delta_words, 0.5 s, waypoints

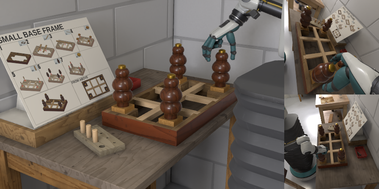R 286 392 1494, 0 100 0, -99 0 -12, 78, tips 15 0 125, 24 93 126, 6 93 126, -10 40 65, -22 39 58. Base. Camera 566, 0 34 94, 100 1 0

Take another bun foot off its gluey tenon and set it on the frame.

R left 21 up 60 away 12 cw 8 close 23t500513500i500488500m500487500r500500500l500500500 B500500500
